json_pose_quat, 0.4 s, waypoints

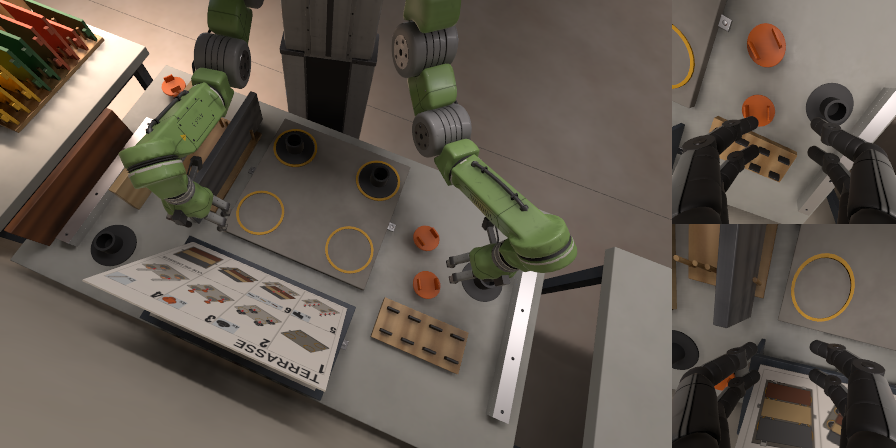R 453 -227 978, 0 0 -100, 0 100 0, 58, tips 18 -37 147, 18 37 147, -18 37 146, -18 -37 147. L 500 405 971, -1 0 -100, -18 98 0, 58, tips 19 37 147, 18 -37 146, -18 -37 146, -18 37 147. Base. Camera 681 65 1691, -34 2 -94, -11 99 6
{"right": {"position": [0.453, -0.227, 0.978], "rotation": [0.002, -0.002, -1.000, 0.001], "gripper": 0.058, "thumb": [0.018, -0.037, 0.147], "index": [0.018, 0.037, 0.147], "middle": [-0.018, 0.037, 0.146], "ring": [-0.018, -0.037, 0.147]}, "left": {"position": [0.500, 0.405, 0.971], "rotation": [0.004, 0.088, -0.996, 0.002], "gripper": 0.058, "thumb": [0.019, 0.037, 0.147], "index": [0.018, -0.037, 0.146], "middle": [-0.018, -0.037, 0.146], "ring": [-0.018, 0.037, 0.147]}, "base": [0.000, 0.000, 0.000]}

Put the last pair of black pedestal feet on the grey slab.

{"right": {"position": [0.480, -0.381, 0.979], "thumb": [0.019, -0.038, 0.147]}, "left": {"position": [0.480, 0.516, 0.894], "rotation": [0.002, 0.088, -0.996, 0.000], "thumb": [0.019, 0.036, 0.147], "middle": [-0.018, -0.037, 0.147]}}
